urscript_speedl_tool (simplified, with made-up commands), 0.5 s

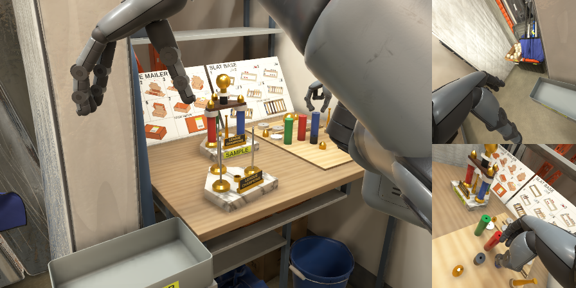R 375 365 1227, -5 100 -7, -81 0 59, 26, tips 17 26 123, 25 69 124, 6 69 124, -13 41 66. L -98 101 412, 1 100 1, 100 -1 6, 96, tips 17 13 122, 29 -106 123, 6 -107 125, -18 -107 121. Base. Camera 509, -1 38 93, 100 3 0

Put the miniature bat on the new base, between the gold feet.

right: speedl(in_tool([-0.216, -0.023, -0.010, -0.01, -0.15, 0.02]), a=5)
right: rq_move(184)
right: set_thumb([0.000, -0.009, 0.001])
right: set_index([0.000, 0.003, 0.003])
right: set_middle([0.000, 0.000, 0.000])
right: set_ring([0.000, 0.000, 0.000])
left: speedl(in_tool([0.000, 0.000, 0.000, 0.00, 0.00, 0.00]), a=5)
left: rq_move(0)
left: set_thumb([0.000, 0.000, 0.000])
left: set_index([0.000, 0.000, 0.000])
left: set_middle([0.000, 0.000, 0.000])
left: set_ring([0.000, 0.000, 0.000])
set_base([0.000, 0.000, 0.000])
